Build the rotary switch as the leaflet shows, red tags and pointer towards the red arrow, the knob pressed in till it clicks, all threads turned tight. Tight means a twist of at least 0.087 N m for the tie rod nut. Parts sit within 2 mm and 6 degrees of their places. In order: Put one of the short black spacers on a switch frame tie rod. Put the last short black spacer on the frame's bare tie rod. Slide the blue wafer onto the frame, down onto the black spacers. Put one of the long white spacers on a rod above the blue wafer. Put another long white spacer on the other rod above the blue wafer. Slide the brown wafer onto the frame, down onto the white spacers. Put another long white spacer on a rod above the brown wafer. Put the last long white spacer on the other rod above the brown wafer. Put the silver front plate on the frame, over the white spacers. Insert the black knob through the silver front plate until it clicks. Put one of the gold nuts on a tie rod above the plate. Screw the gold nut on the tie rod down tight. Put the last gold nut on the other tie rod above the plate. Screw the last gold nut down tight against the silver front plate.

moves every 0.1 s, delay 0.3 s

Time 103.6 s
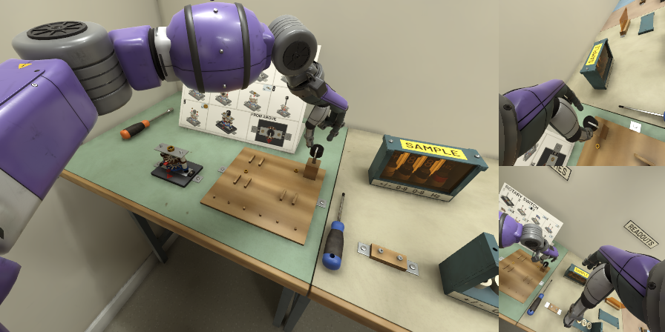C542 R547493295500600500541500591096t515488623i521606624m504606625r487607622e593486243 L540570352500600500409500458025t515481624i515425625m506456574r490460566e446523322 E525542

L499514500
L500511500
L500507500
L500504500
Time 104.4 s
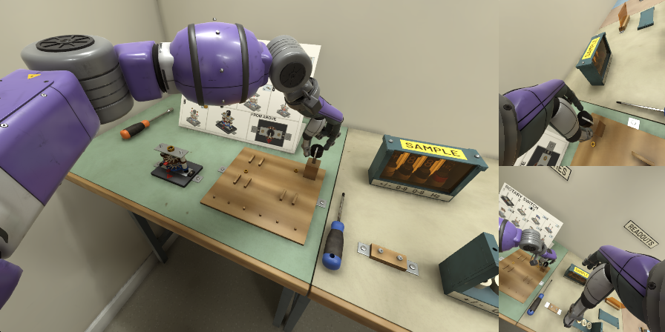C542 R547493295500600500541500591096t515488623i521606624m504606625r487607622e593486243 L539577352500600500409500458025t515481624i515425625m506456574r490460566e445527323 E525542

Lt500497500i500502500
Lt500491500i500507500
Lt500488500i500511500
Lt499489500i500511500
Lt500497499i500504499
Lt501484495i502516495m500500498r500500498
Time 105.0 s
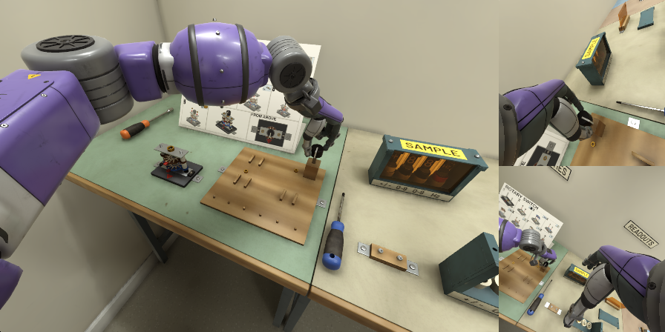C542 R547493295500600500541500591096t515488623i521606624m504606625r487607622e593486243 L539577352500600500409500458021t516478624i515427625m506456574r490460566e445527323 E525542

Lt504470488i505529488m500500497r500500497
Lt505464484i506533485
L500498500t504466485m500500497r500500497
L500492500t505465484i503535483m500500497r500500497
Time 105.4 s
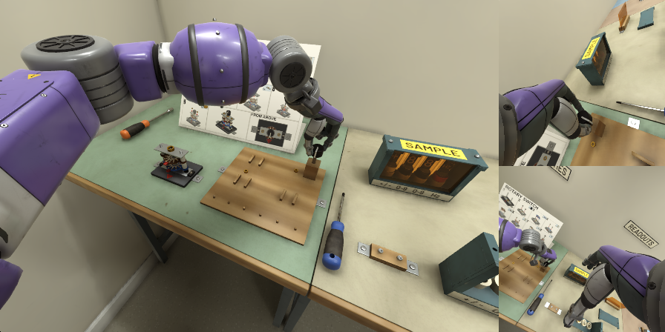C542 R547493295500600500541500591096t515488623i521606624m504606625r487607622e593486243 L539577352500600500409500458012t515473624i515433625m507456573r490460565e445527323 E525542

L500482500t505465485m500500497
L500468500m500500497r500500497
L497458500e498480498
Re500499500 L485459501m500500497r500499497e488480496
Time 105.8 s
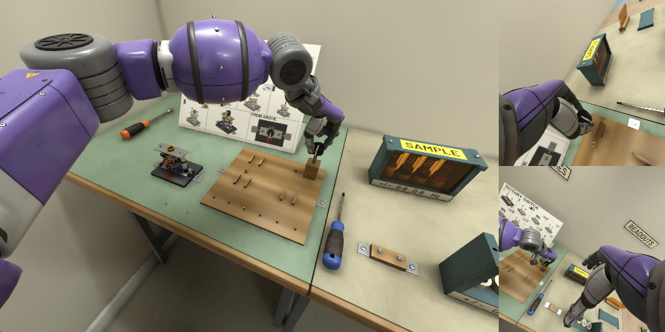C542 R547493295500600500541500591096t515488623i521606624m504606625r487607622e593486243 L539575352500600500409500458011t515471624i516433625m507456569r490460561e445526323 E525542

L469468502e474486494
L451482504499500500500m500500497r500499498e460497492
L438490505499500500500e448503487
L430494505e445506483
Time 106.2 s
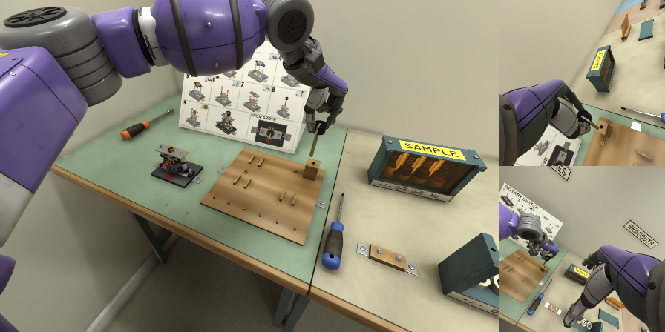C542 R547494295500600500541500591096t515488623i521606624m504606625r487607622e593486243 L537561352500600500409500458011t515471624i517433625m507456566r490459559e443520322 E525542

L429496505498500501500t506465484m500499499r500499499e447507479
L429496505e451507476
L429497505e454507473
L431497505499500501500
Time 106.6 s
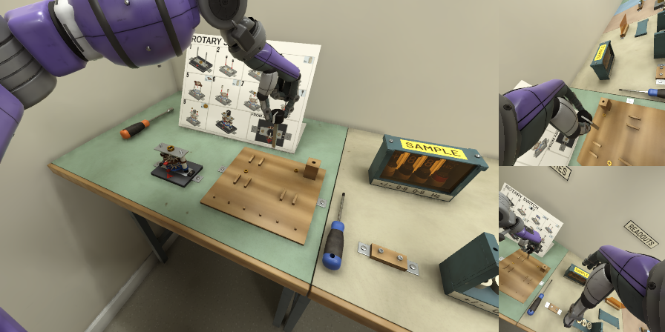C542 R547493295500600500541500591096t515488623i521606624m504606625r487607622e593486243 L513555354500600500409500458011t515471624i517433625m507456564r490458557e424520316 E525542

L430495506
L431496505499500501500
L433497505499500501500
L441500505
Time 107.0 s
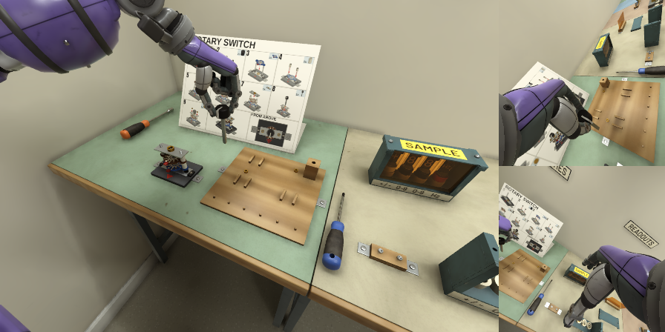C542 R547493295500600500541500591096t515488623i521606624m504606625r487607622e593486243 L481553355499600498409499458011t515471624i517433625m507455563r490457556e404523305 E525542

L454505504499500501500
L473510502
L488512501
L498509500
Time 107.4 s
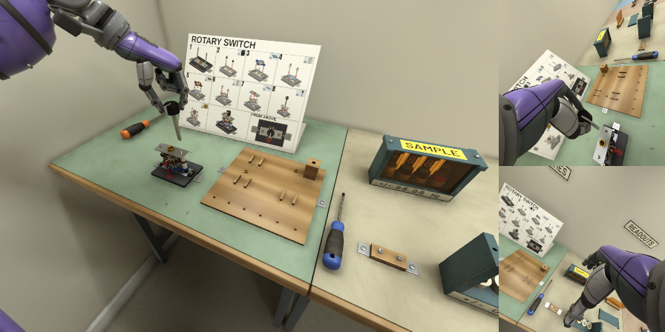C542 R547493295500600500541500591096t515488623i521606624m504606625r487607622e593486243 L455553357499600497409498458011t515471624i517433625m507455563r490457556e393527294 E525542

hold
hold
hold
hold
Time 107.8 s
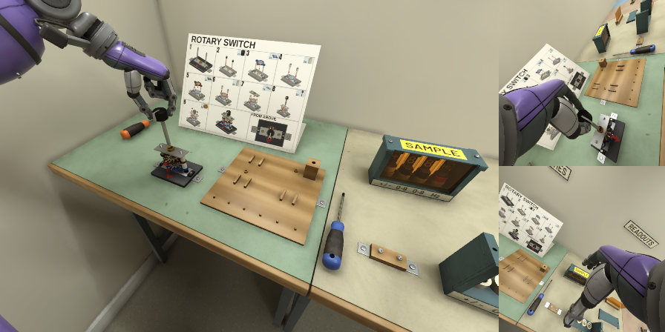C542 R547493295500600500541500591096t515488623i521606624m504606625r487607622e593486243 L449557357499600497410497457011t515471624i517433625m507455563r490457556e390528291 E525542

L500500500500499500500t507465484
L499501500500496499500
L498502500500494497500
L499504500500495497500
L499506500
L500506500
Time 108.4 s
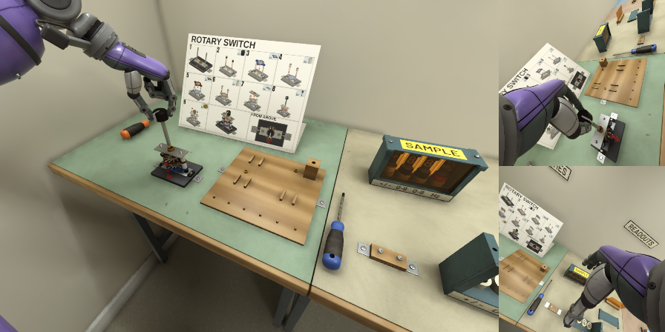C542 R547493295500600500541500591096t515488623i521606624m504606625r487607622e592486243 L449557357499600497410498456011t517471624i517433625m507455563r490457556e390528291 E525542

L500506500t502465485
L500506500
L500506500
L500505500
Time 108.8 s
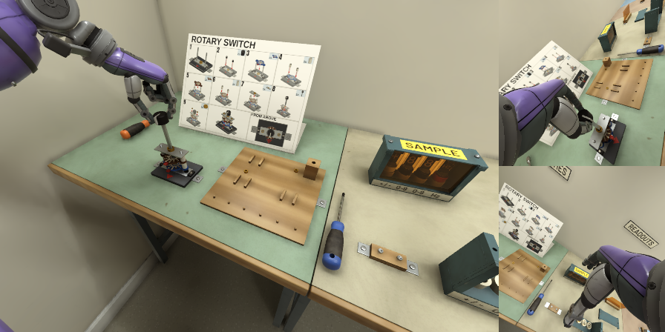C542 R547493295500600500541500591096t515488623i521606624m504606625r487607622e593486243 L449559357502600497412500452011t519471624i516433625m507455563r490457556e389529289 E525542

L500505500
L500506500
L500506500
L500506500
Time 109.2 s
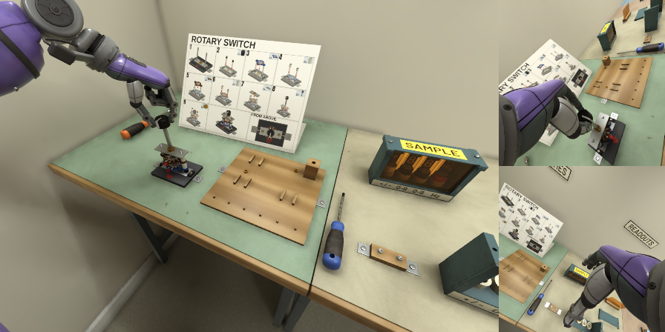C542 R547493295500600500541500591096t515488623i521606624m504606625r487607622e593486243 L449561357502600497412500452011t518471624i516433625m507455563r490457556e389529289 E525542

L500506500
L500506500
L500505500
L500505500
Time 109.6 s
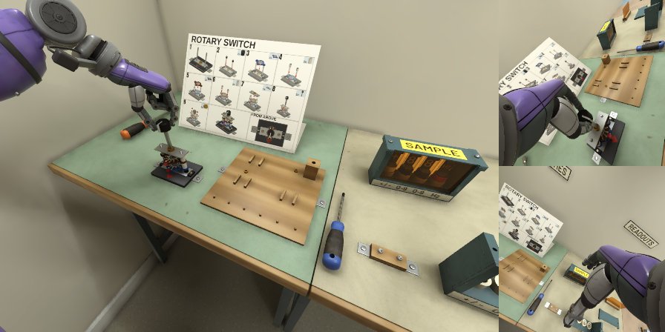C542 R547493295500600500541500591096t515488623i521606624m504606625r487607622e593486243 L449564357502600497412500452011t518471624i516433625m507455563r490457556e388530288 E525542

L500506500
L500506500
L500506500
L500505500
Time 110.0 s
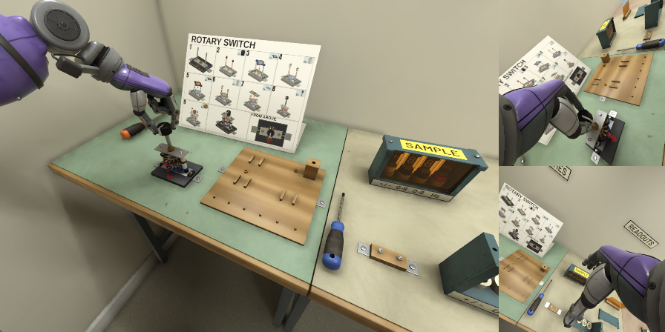C542 R547493295500600500541500591096t515488623i521606624m504606625r487607622e593486243 L449566358502600497412500452011t518471624i516433625m507455563r490457556e388530288 E525542

L500505500
L500506499
L500506499
L500506500
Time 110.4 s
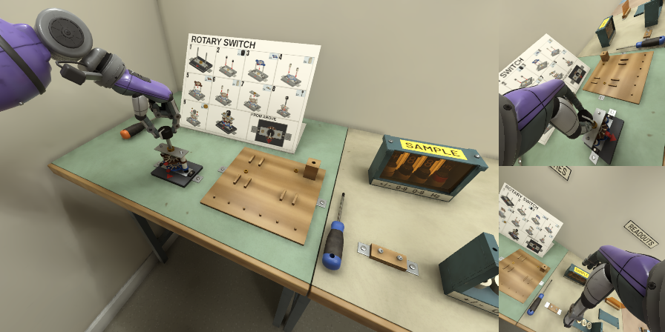C542 R547493295500600500541500591096t515488623i521606624m504606625r487607622e593486243 L449568358502600497412500452011t518471624i516433625m507455563r490457556e388530288 E525542

L500505501
L500505500
L501506500
L500506500t502465484
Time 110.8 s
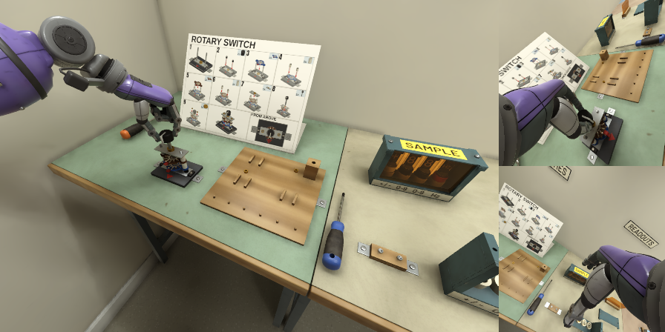C542 R547493295500600500541500591096t515488623i521606624m504606625r487607622e593486243 L449571357502600497412500452011t518471624i516433625m507455563r490457556e388531287 E525542

L500506500
hold
hold
hold
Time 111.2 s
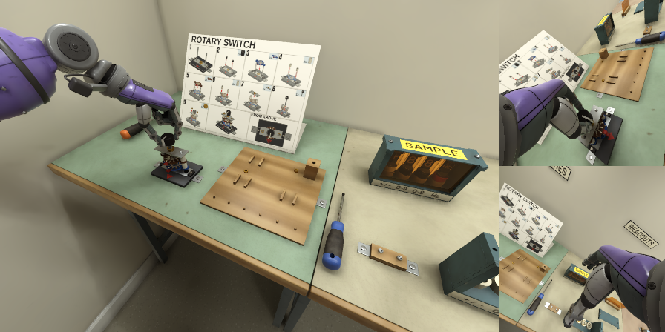C542 R547493295500600500541500591096t515488623i521606624m504606625r487607622e593486243 L449573357502600497412500452011t518471624i516433625m507455563r490457556e388531287 E525542

L500500500
L500502500
L500504500
L500505500
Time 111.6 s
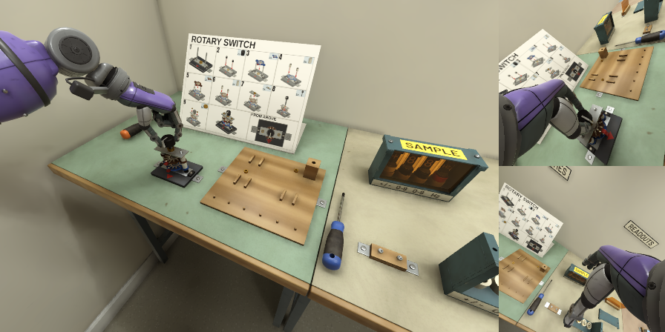C542 R547493295500600500541500591096t515488623i521606624m504606625r487607622e593486243 L449574357502600497412500452011t516471624i516433625m507455563r490457556e388531287 E525542

L500505500
L500507500
L500509500
L500510500
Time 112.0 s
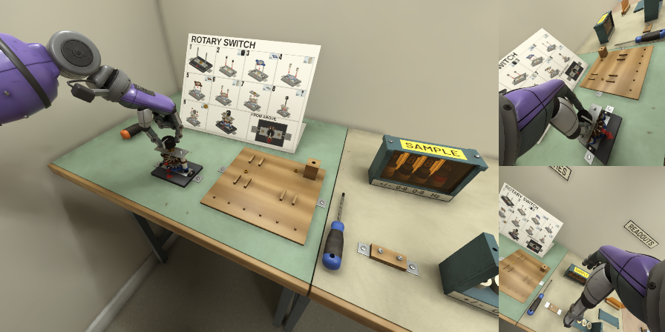C542 R547493295500600500541500591096t515488623i521606624m504606625r487607622e593486243 L449575357502600497412500452011t516471624i516433625m507455563r490457556e388531287 E525542

L500512500
L499514500
L499516499
hold
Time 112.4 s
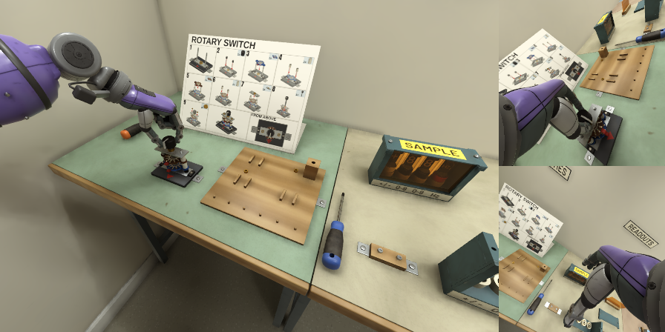C542 R547493295500600500541500591096t515488623i521606624m504606625r487607622e593486243 L449576358502600498413501451011t515471624i517433625m507455563r490457556e388531287 E525542

hold
L499515500
hold
L499514500t503467486i504532486
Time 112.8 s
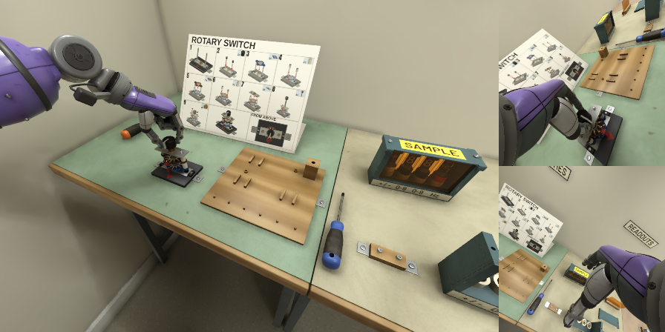C542 R547494295500600500541500591096t515488623i521606624m504606625r487607622e593486243 L449576358502600498413501451011t515471624i516434625m507455563r490457556e387532287 E525542

L499510499t503472489i503528489
L499505499t503475491i503525491
L500502499t502477493i500522492
L501498499t502480494i493520493
L500497501t504481495i497519494
Lt506481495i499518494
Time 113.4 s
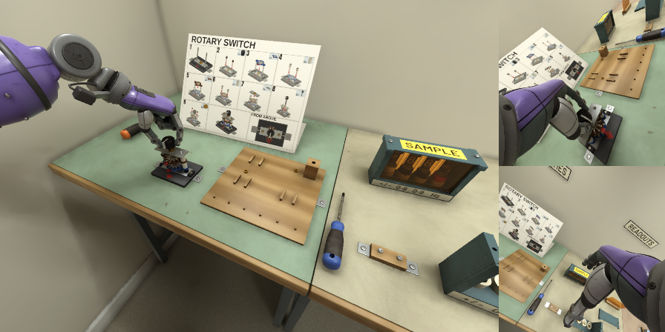C542 R547493295500600500541500591096t515488623i521606624m504606625r487607622e593486243 L449576357502600497413500451011t515471623i523434625m507455563r490457556e388531287 E525542

L499497503t506482495
Li500517495
hold
hold
L499498503501499500500t506484496i501514496r500499500
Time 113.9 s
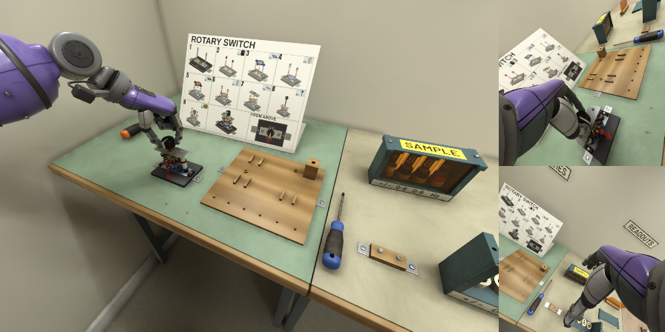C542 R547493295500600500541500591096t515488623i521606624m504606625r487607622e592486243 L449576357501600496412499452012t512472624i517434625m507455563r490457556e388531287 E525542

Lt505495500i499501500m500500501
Lt503511503i499485502m500501505r500501503
Lt500529501i498468500m500500506r500503506
Lt499535499i500464498m500502508r500501507
Lt500528497m500500507r500501506
Lt501517497r500501505
Li500497499
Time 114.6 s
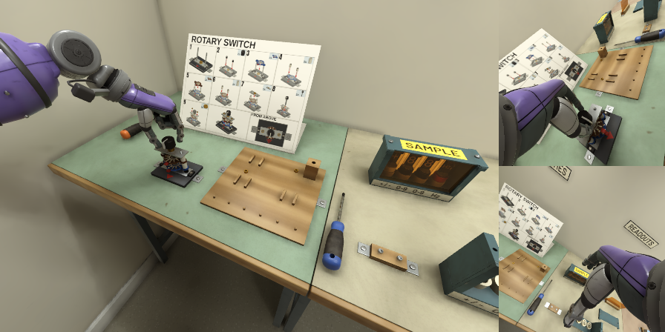C542 R547493295500600500541500591096t515488623i521606624m504606625r487607622e593486243 L449575357501600497412500452029t515482627i515419628m507456567r490458558e388531287 E525542

hold
hold
L500492500t500494501i500506501
L501484500500499500500t500488501i500511501
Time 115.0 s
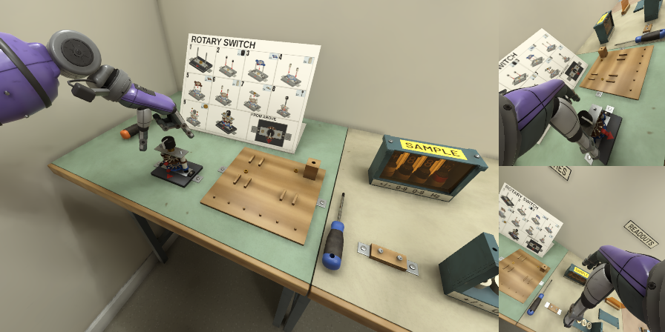C542 R547493295500600500541500591096t515488623i521606624m504606625r487607622e593486243 L449575357501600497412500452068t515510624i516396624m507456573r490460565e388531287 E525542

L511480500500496500500t500485500i500511501
L523484499500491500500t500487496i500512495
Re500500500 L540496499500484501500t500488489i500513487e509495513
L553510499500477501500t501488484i501514483
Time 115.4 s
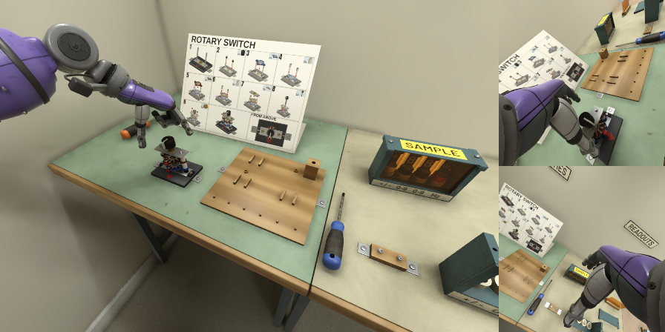C542 R547493295500600500541500591096t515488623i521606624m504606625r487607622e593486243 L449572357501600497413500451062t515506624i515401625m507456574r490460566e388531287 E525542

L562517499501474500500t501491486i501511487
L564521498501473500500t501489492i501510494
L565521498501473500500t501489497i501510499
L564521499501473500500t501490499i501511500e553498542
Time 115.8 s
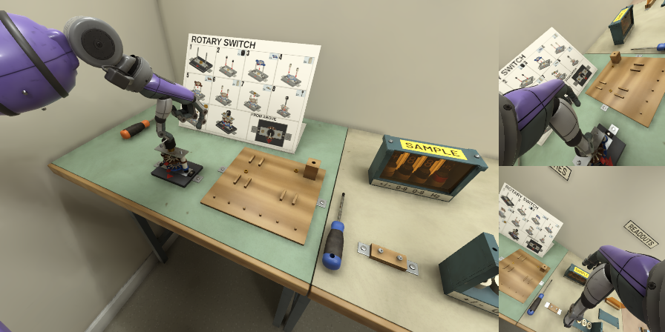C542 R547493295500600500541500591096t515488623i521606624m504606625r487607622e593486243 L464570357501600497425499434036t516489615i516419614m507456574r490460566e392529293 E525542

L564521499501473500500t501491500i501505500e564499541
L565520499501472500500t500496500i500501500e572502537
L565520498500472500500t499503499i500502499r500500499e578506530
L563521498500473500500t500505500i500502500r500499500e582509522
